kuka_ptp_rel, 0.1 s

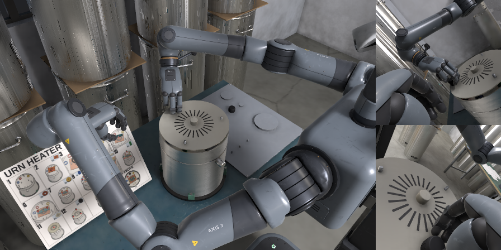R joints 93 7 -58 37 116 -100 -89, 570 114 287, 0 1 -100, -79 61 1, 30, tips 18 22 123, 25 68 124, 6 69 123, -13 40 64. L joints 25 62 17 92 115 -99 -48, 523 367 372, 10 -33 -94, -26 90 -34, 20, tips 17 -29 123, 25 -65 125, 6 -65 124, -14 -66 121. Torso joints 630. Base. Camera -52 624 991, 52 -48 -70, -67 -74 0

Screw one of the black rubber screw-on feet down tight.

R: PTP_REL {A1 -0.22, A2 0.35, A3 -0.08, A4 0.87, A5 0.06, A6 0.27, A7 0.32}
R: GRIP(12.0)
R: SET_thumb({thumb_x 0.2, thumb_y 1.2, thumb_z 0.0})
R: SET_middle({middle_x 0.0, middle_y -1.1, middle_z 0.1})
R: SET_ring({ring_x 0.0, ring_y 0.0, ring_z -1.2})
L: PTP_REL {A1 -0.10, A2 0.01, A3 0.12, A4 -0.03, A5 0.05, A6 -0.05, A7 -0.08}
L: GRIP(20.1)
